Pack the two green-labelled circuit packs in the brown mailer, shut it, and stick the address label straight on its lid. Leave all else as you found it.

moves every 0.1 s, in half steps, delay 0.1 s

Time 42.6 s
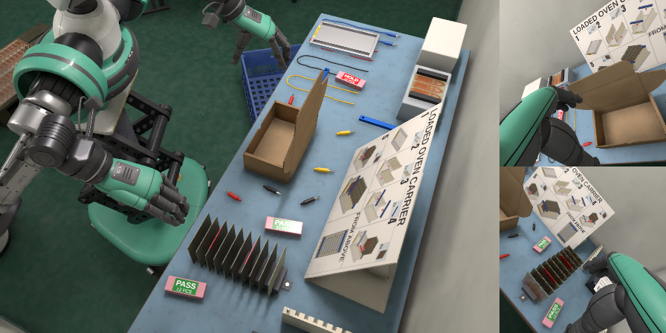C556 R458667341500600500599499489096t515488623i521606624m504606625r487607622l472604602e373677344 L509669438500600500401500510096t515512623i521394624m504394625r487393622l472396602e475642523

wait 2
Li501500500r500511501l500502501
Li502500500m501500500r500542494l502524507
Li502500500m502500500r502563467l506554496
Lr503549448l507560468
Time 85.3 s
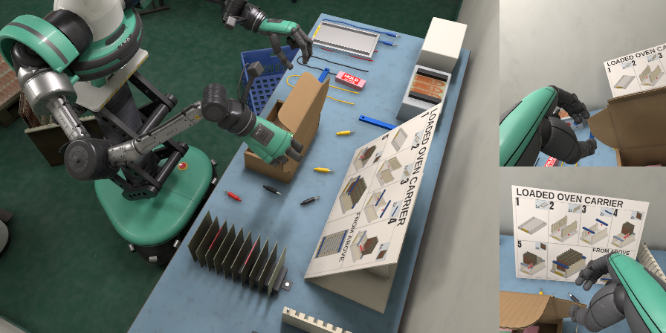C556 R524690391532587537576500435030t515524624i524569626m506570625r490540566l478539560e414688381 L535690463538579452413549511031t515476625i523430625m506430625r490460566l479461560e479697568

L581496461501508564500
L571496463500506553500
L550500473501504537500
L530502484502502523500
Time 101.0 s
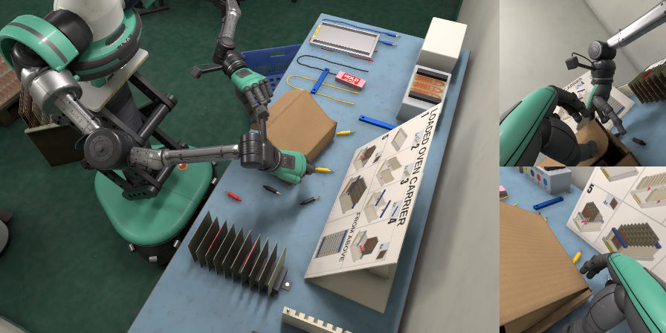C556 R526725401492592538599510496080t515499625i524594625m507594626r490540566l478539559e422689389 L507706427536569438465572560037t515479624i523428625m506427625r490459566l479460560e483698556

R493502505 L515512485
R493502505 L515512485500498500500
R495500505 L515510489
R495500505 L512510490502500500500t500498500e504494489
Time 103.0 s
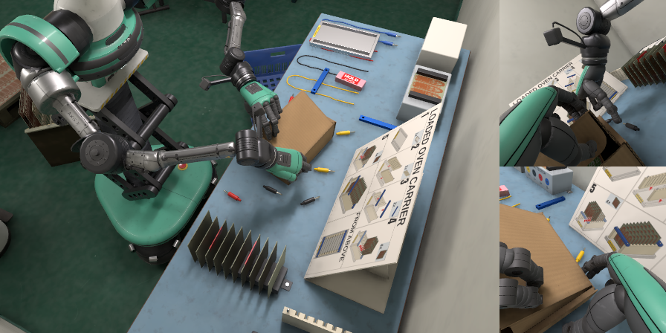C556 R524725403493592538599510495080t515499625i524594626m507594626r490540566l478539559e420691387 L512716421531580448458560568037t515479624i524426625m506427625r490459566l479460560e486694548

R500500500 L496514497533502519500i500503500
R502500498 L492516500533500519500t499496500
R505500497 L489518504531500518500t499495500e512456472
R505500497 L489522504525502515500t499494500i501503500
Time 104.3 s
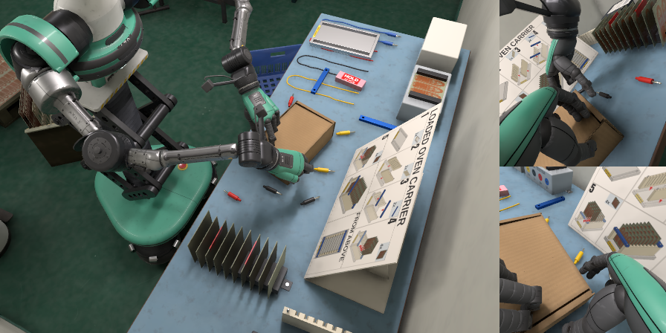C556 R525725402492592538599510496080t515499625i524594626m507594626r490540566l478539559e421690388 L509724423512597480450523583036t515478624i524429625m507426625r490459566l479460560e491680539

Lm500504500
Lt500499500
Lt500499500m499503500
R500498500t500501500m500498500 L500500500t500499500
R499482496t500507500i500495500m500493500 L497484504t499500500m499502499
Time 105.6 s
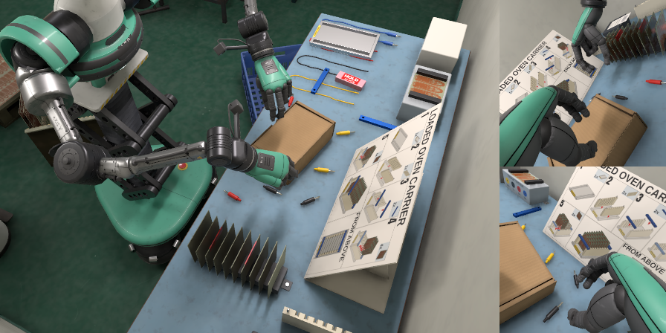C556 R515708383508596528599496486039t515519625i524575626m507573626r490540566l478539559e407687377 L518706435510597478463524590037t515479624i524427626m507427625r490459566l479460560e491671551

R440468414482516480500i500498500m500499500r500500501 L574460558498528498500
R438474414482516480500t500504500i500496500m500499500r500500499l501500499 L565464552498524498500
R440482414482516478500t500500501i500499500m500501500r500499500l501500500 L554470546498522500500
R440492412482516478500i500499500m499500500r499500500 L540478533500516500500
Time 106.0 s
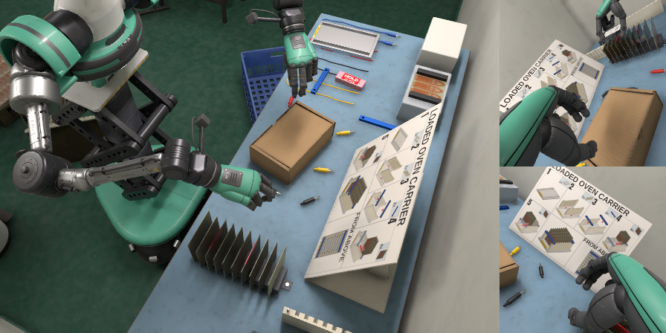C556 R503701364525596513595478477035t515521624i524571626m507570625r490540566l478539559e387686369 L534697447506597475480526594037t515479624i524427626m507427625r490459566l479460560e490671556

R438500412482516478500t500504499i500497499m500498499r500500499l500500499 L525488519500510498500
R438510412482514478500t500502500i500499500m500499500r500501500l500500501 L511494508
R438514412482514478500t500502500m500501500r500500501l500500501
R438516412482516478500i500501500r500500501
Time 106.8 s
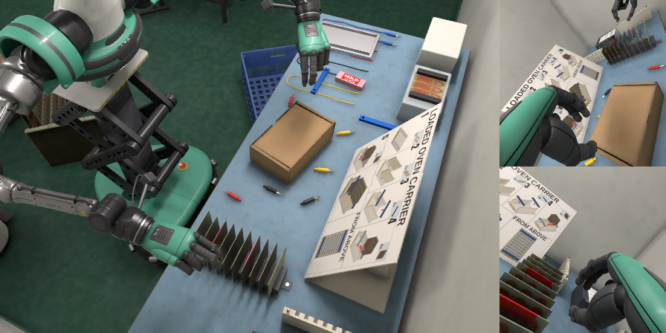C556 R479704326554582480575443467032t515523624i524570625m506570625r490540566l479539560e354675368 L540694452505597474488526596037t515479624i524427626m507427625r490459566l479460560e490671555

R480506469493506493500
R491504486
hold
R500498500
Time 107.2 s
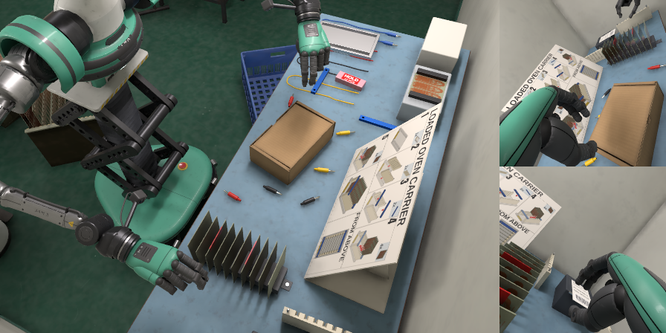C556 R474705318558577473570436468032t515523624i524570625m506570625r490540566l479539560e351673369 L540694452505597474488526596037t515479624i524427626m507427625r490459566l479460560e490671555

hold
hold
B504496500
B512488501
B521480503
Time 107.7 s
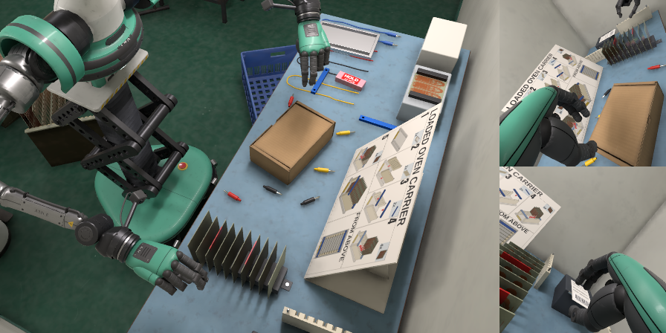C556 R474705318558577473570436468032t515523624i524570625m506570625r490540566l479539560e352673368 L540694452505596474488526596037t515479624i524427626m507427625r490459566l479460560e491671554

B527473504
B531469504
B533468503
B531470503
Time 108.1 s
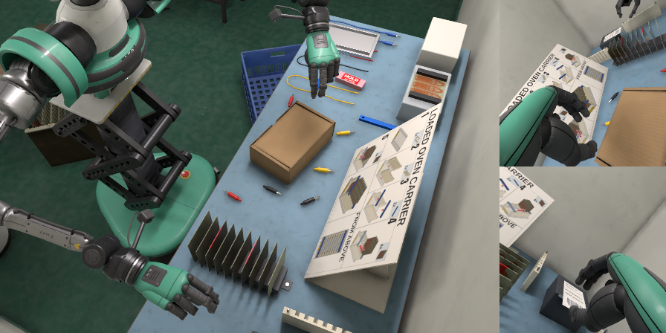C556 R482705304558577474570436468032t515523624i524570625m506570625r490540566l479539560e358673354 L546694439505597474487526596037t515479624i524427626m507427625r490459566l479460560e495671542

B525475503
L499498504 B518482503
B510491501
R496492507498500498500
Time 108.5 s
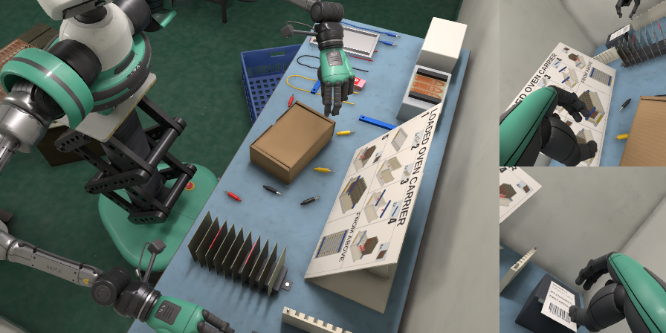C556 R489706290558577475570436468032t515523624i524570625m506570625r490540566l479539560e365673339 L552695425505597475486526596037t515479624i524427626m507427625r490459566l479460560e500671528

hold
hold
hold
hold
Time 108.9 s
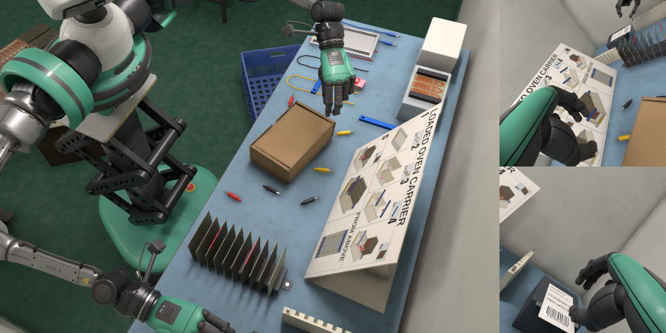C556 R489704291559576474570435469032t515523624i524570625m506570625r490540566l479539560e365673338 L552694426505596474486526595037t515479624i524427626m507427625r490459566l479460560e501671527

R501518496t500503500i500497500m500497500
R500534498i500499500m500499500r500500499l500500499
R499554496t500507498i499497499m500497499r500500497l500500497
R502564492500502500500t500501500i500499500m500500501r500501500l501500500
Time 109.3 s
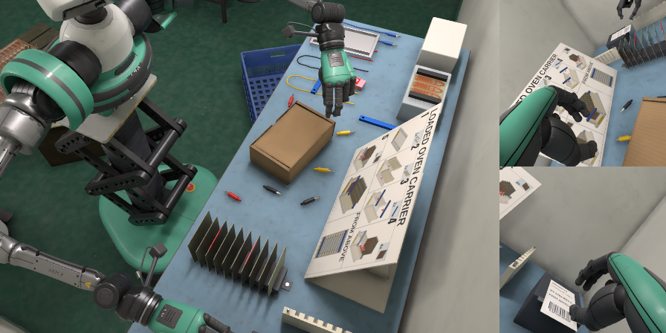C556 R489708290559577474570436469028t515525624i524568625m506568625r490540566l479539560e366675338 L552694425505597474486526596037t515479624i524427626m507427625r490459566l479460560e501671527

R508560489t500503500i500498500m500498500r500501500l501500500
R515546487t500504500i500498500m500498500r500500497l500501498
R518526489t500499500i500500501m500499500r500499501l500500501
R518512491i500501500r500500502
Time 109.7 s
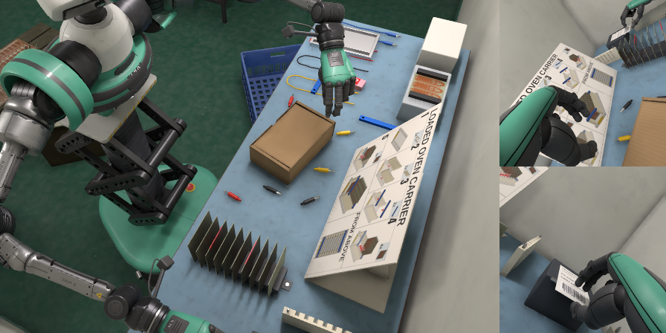C556 R491720287559577474570436468022t515530624i524566625m506567625r490541564l479540558e369685339 L552694425505597474486526596037t515479624i524427626m507427625r490459566l479460560e501671527

R511502496i500501500r500500502l500500502
R504500499r500500501l500500501
hold
hold
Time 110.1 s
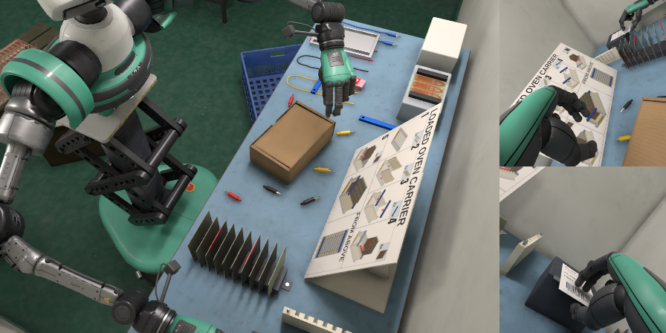C556 R493722286559577474570436468025t515527624i524567625m506567625r490540566l479539560e372686339 L552694425505597474486526596037t515479624i524427626m507427625r490459566l479460560e501671527

hold
hold
hold
R500498502
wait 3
R498494500t500504500i500496500m500495500 L500508520
R498490500 L501520543500502500500
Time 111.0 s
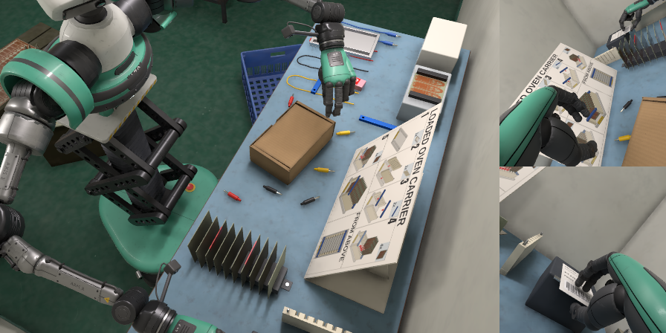C556 R493722286559577474570436468024t515527624i524567625m506566625r490540566l479539560e372686339 L552694426505597474486526596037t515479624i524427626m507427625r490459566l479460560e501671527

R500488502i500495500m500495500 L502530562
R500488502t500503500i500495500m500495500 L503532568500502500500
R500488502i500495500m500495500 L501528555
R500488500t500503500i500495500m500495500 L499518535500502500500
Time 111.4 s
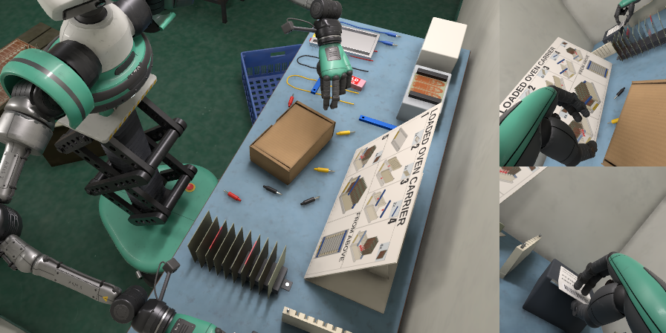C556 R493720287559577474570436468013t515532624i524560625m506559625r490540566l479539560e372685339 L552701438505597474487526596037t515479624i524427626m507427625r490459566l479460560e498675536

R502490498t500503500i500495500m500495500 L501508515
R505490497t500503500i500495500m500495500
R505492497t500503501i500495500m500495500
R507488495t500503501i500495500
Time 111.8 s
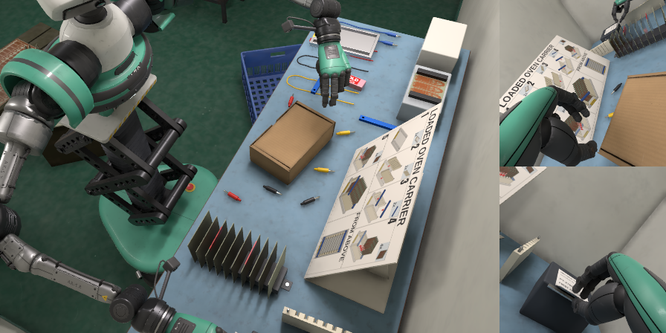C556 R494718286559576474570436468003t515535624i524554626m506553626r490540566l479539560e372683338 L553702441505597474488526596037t515479624i524427626m507427625r490459566l479460560e496676539

R507482497t500505500
R507472497498500498500t500507500
R509464496495500493500t500505498i499497499m500497499r500500499l500500499
R513458495494500489500t501510496i498494498m500494497r500500497l500500498
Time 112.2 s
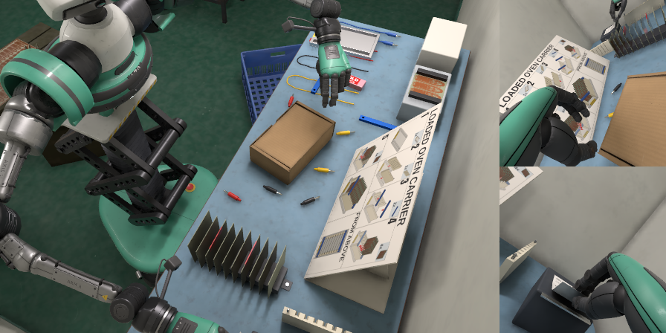C556 R495713285560576473569435469000t515538626i524552626m506552626r490540566l479539560e373681338 L553702441505597474488526596037t515479624i524427626m507427625r490459566l479460560e496676539

R516454493493500484500t501514494i498491496m499492495l501500497
R520450494492500480500t501515494m499493496r500500497
R520444500492500480500t501516494i498493497m499493496r500500497l501501497
R520438512491502482500r500500497
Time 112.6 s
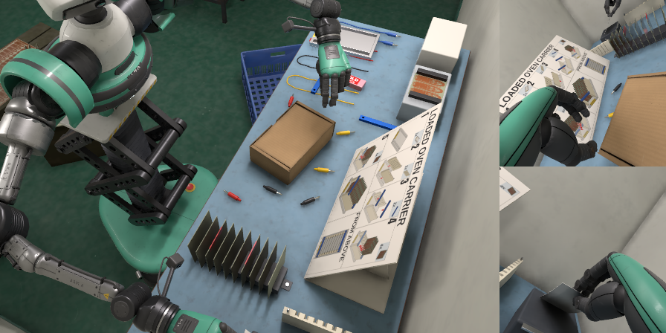C556 R499703284568566469560425472000t515539624i524549625m506550625r490540563l479539557e374686338 L553702441505597474488526596037t515479624i524427626m507427625r490459566l479460560e496676539

R520440545494504489500r500500497l500500498
R519452579497504495500t502515495r500500497l500500498
R519464598498504498500
R522478604500506498500r500501498l500501498e512552523
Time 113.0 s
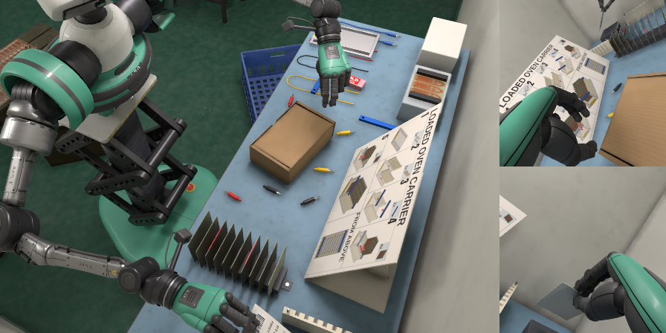C556 R503691296572560465555420474000t515539624i524550625m507550625r490540559l479540554e375694341 L553702441505597474488526596037t515479624i524427626m507427625r490459566l479460560e496676539

R523490607500506498500e519556526
R523494609498506498500
R521500608r499501499l500501499
R521498608500504500500
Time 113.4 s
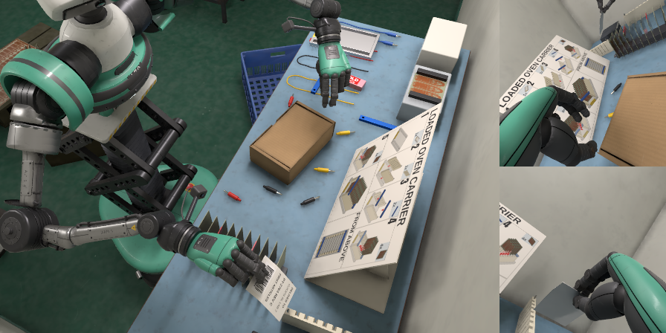C556 R508689318571559462552420472000t515539624i524550625m507550625r490541558l479541552e379706347 L553702441505597474488526596037t515479624i524427626m507427625r490459566l479460560e496676539

R521498608500506500500
R523500609500506500500r500501499l500500499e549544539
R523500609500504498500e551540539
R523498609500504498500e554538544
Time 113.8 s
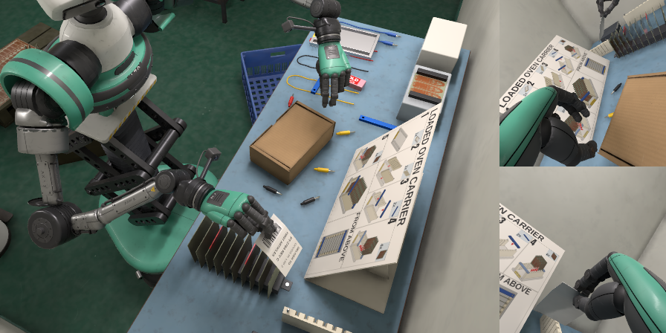C556 R512689341569559459551419469000t515539624i524550625m507550625r490542556l478542551e388717355 L553702441505597474488526596037t515479624i524427626m507427625r490459566l479460560e496676539

R523498607500504500500
R523498607498504500500
R521500608498504500500
R521500608500506500500e559522561
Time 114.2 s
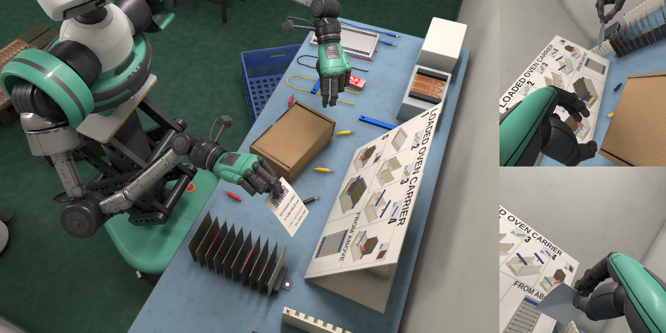C556 R517690363568559456549419468000t515539624i524550625m507550625r490542556l478542551e401724365 L553702441505597474488526596037t515479624i524427626m507427625r490459566l479460560e496676539

R521500608500506498500e559514561
R521500606500506498500
R521500606500504500500e557504562
R523498609500504500500e563486539
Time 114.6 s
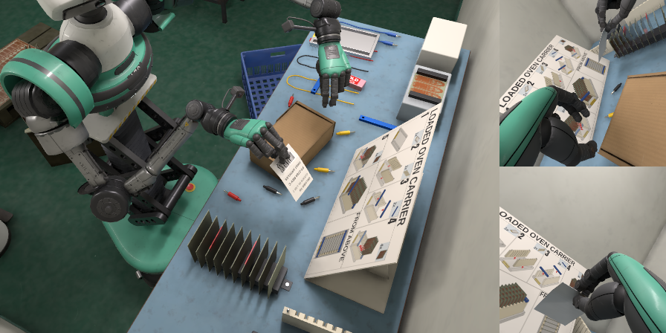C556 R521690386567558453547419466000t515539624i524550625m507550625r490542556l478542551e413728379 L553702441505597474488526596037t515479624i524427626m507427625r490459566l479460560e496676539

R521498608500504500500e569470522
R521500606500506500500e564472535
R522510604500506500500e553484560
R520518604500504498500e541490570
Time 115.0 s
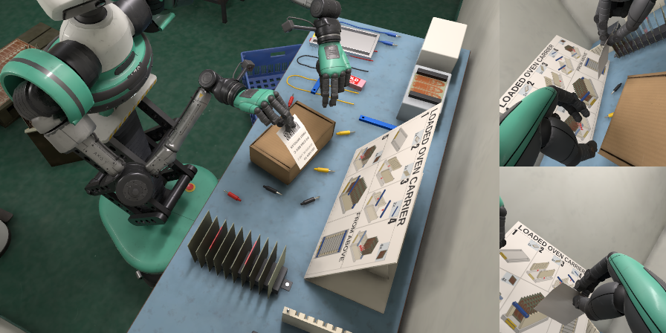C556 R525690409565558451545418464000t515539624i524550625m507550625r490542556l478542551e427724388 L553702441505597474488526596037t515479624i524427626m507427625r490459566l479460560e496676539

R518526593500504498500e537484550
R515528578e539472530
R510526553500502500500e529476516
R506518532e518484510
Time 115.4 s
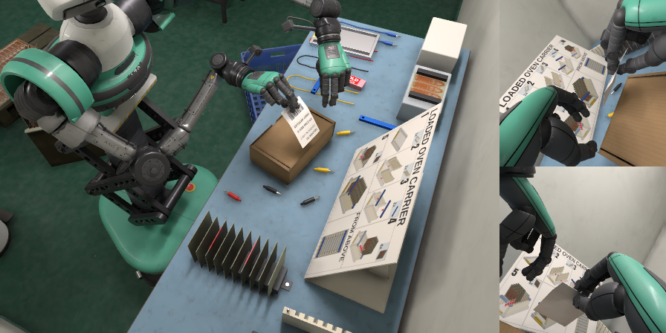C556 R529695427564557449543418463000t515539624i524550625m507550625r490542556l478542551e435720399 L553702441505597474488526596037t515479624i524427626m507427625r490459566l479460560e496676539

hold
hold
R500500500
R500500500
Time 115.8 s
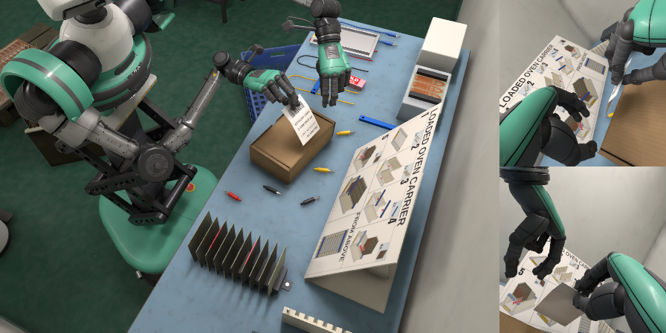C556 R529697430564557449543418463000t515539624i524550625m507550625r490542556l478542551e438718400 L553702441505597474488526596037t515479624i524427626m507427625r490459566l479460560e496676539

hold
hold
L498498502
hold
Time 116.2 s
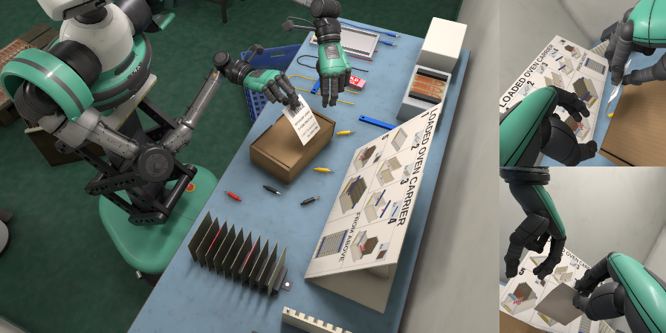C556 R529697430564557449543418463000t515539624i524550625m507550625r490542556l478542551e438718400 L553702441505597474488526596037t515479624i524427626m507427625r490459566l479460560e496676539

hold
hold
R502514498498500502500e504494489
R505530497e508488479
R505532495e506488481 L500500500
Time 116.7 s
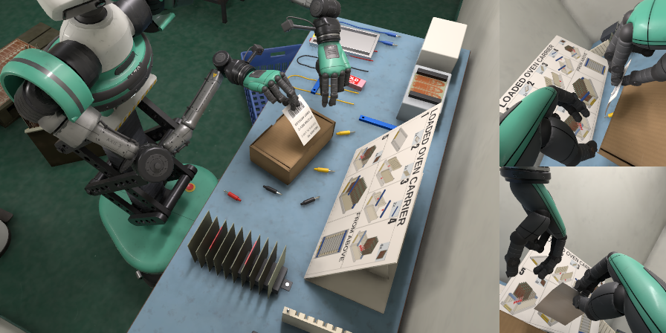C556 R530698430564557448544418463000t515539624i524550625m507550625r490542556l478542551e438717399 L552702441505597474488526596037t515479624i524427626m507427625r490459566l479460560e496676540

R502526498e503492486 L498500498
R496522501498500500500e502496490 L493506486
R491524506e500500492 L482514470502500502500
R485526511496500497500e496504497 L471524449
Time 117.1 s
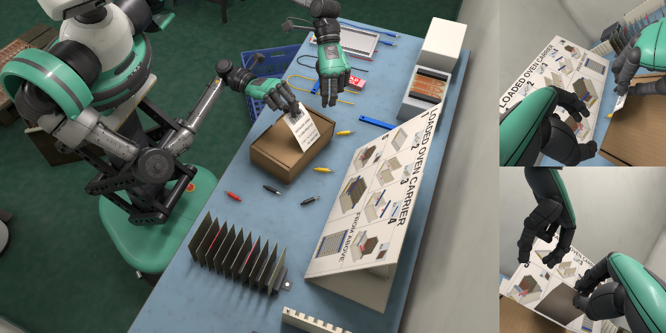C556 R530704430564557448544418464000t515539624i524550625m507550625r490542556l478542551e439715396 L552703440505597474488526596037t515479624i524427626m507427625r490459566l479460560e496676539

R483530515495500495500 L464528434
R481534514493500493500 L460534425500500502500e511506464
R483534515494500491500 L460534425500498502500e512504460
R485536513492500490500 L466536438500498502500
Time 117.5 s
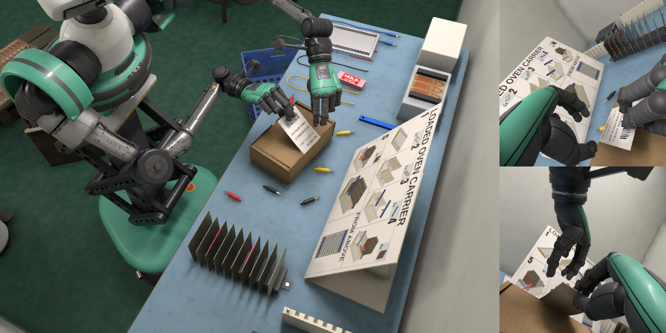C556 R527710432566552446541415467000t515539624i524550625m507550625r490542556l478542551e437717396 L545709427503597475488525596037t515479624i524427626m507427625r490459566l479460560e499677533

R487538512492500490500 L475538454
R490534508492500490500 L486534477
R493526505493500493500 L493526493
R495514503 L500512500500500500500
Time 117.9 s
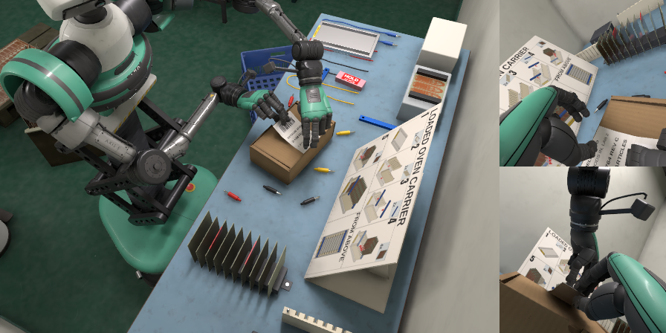C556 R524718434569544443534410472000t515539624i524550625m507550625r490542556l478542551e435719397 L539717417502597475487525596037t515479624i524427626m507427625r490459566l479460560e500680527

hold
hold
hold
R505482497505500505500 L505490513
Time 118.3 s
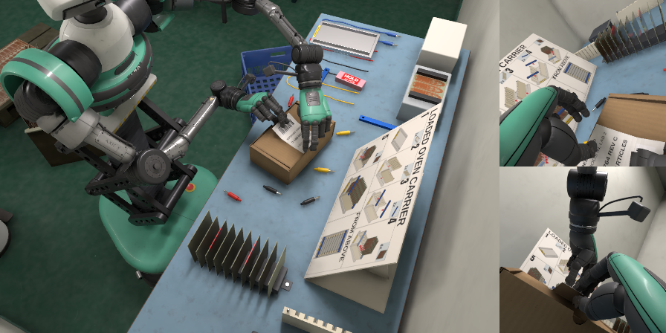C556 R524720435570542442533409473000t515539624i524550625m507550625r490542556l478542551e435720398 L539718417502597475487525596037t515479624i524427626m507427625r490459566l479460560e500681527

R509464494508500510500 L514480529
R513452488510500512500 L525470546
R515454487510500512500 L529464559
R520456484508500510500e516482491 L536456566500500498500e492480537
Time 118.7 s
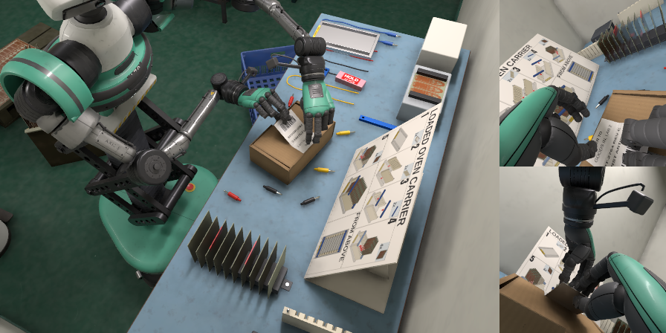C556 R525714433567549444538413469000t515539624i524550625m507550625r490542556l478542551e436719397 L542715422502597475487525596037t515479624i524427626m507427625r490459566l479460560e499680530

R520456484507500507500e520478490 L535456568e491480535
R515454485505500505500e521474488 L532460562e492484529
R510460490505500505500e518478493 L525468550500500500500
R502480498 L518476534
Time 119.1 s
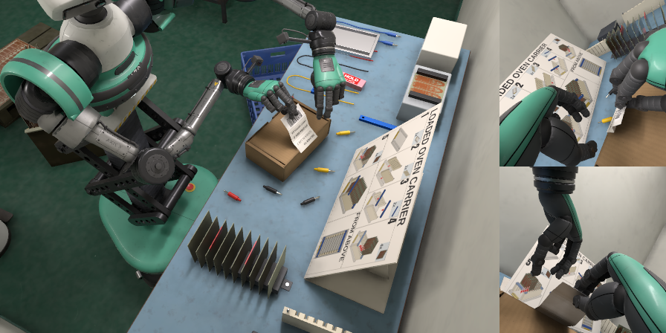C556 R529705430564556447543417464000t515540624i524550625m507550625r490542556l478542551e440714395 L550706437503597475487525596037t515479624i524427626m507427625r490459566l479460560e497676538

R495502505500500500500 L511486518
R490518508 L495500493
R488524508498500498500 L484512470
R485528511497500495500 L470522449
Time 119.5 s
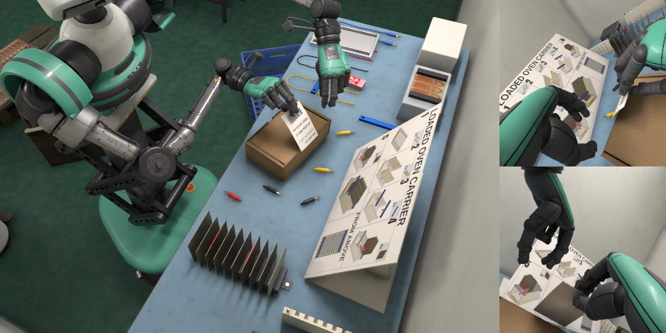C556 R529704431563557448544418464000t515540624i524550625m507550625r490542556l478542551e440714395 L552703441504597475487525596037t515479624i524427626m507427625r490459566l479460560e496675539

R481530514493500493500 L462528433
R480532516493500493500 L456530424
R483536513494500491500 L456532424e511506464
R485538511492500490500 L464534438
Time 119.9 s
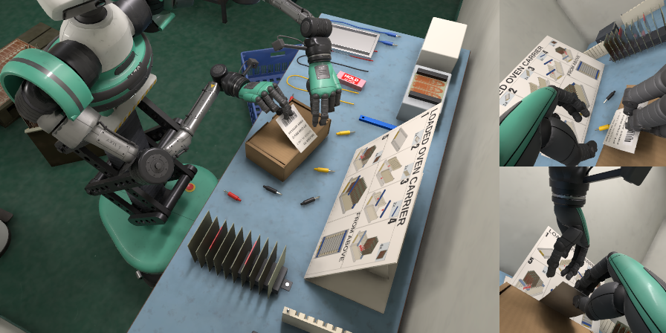C556 R525710433566552446541415467000t515540624i524550625m507550625r490542556l478542551e438717396 L544709427503597475487525596037t515479624i524427626m507427625r490459566l479460560e498677533

R488538510492500490500 L475536454
R490532508491500492500 L486532477
R493526507493500493500 L495524493
R495514505 L498514500
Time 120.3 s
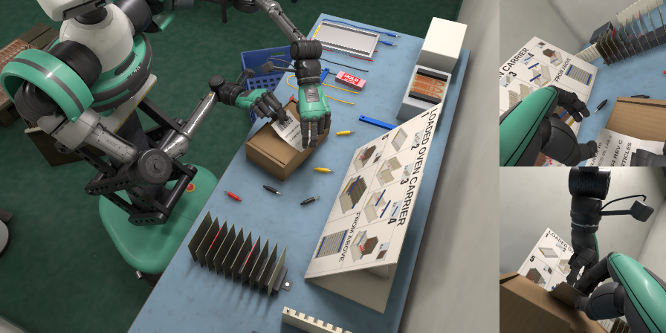C556 R523718435569544443534410472000t515540624i524550625m507550625r490542556l478542551e436719397 L539716417503597475487525596037t515479624i524427626m507427625r490459566l479460560e500679528

hold
hold
R500500500 L500498502
hold
